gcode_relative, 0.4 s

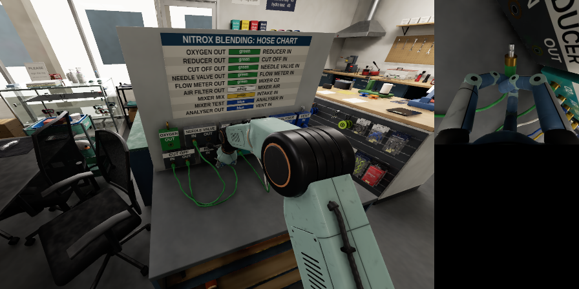R 656 -41 59, 43 -8 -90, 30 -93 23, 0, tips 0 -4 136, -4 -3 121, 6 11 133. Base. Head -17 32. Camera 69 183 562, 81 -25 -53, -30 -95 0

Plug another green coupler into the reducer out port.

G91 G1 X2.1 Y-5.0 Z1.3 A-0.9 B-5.3 C-4.2 S0.0
M100 (thumb) 0.0 2.6 -2.0
M100 (index) -2.3 -0.9 -1.8
M100 (middle) 2.3 -0.8 -3.2
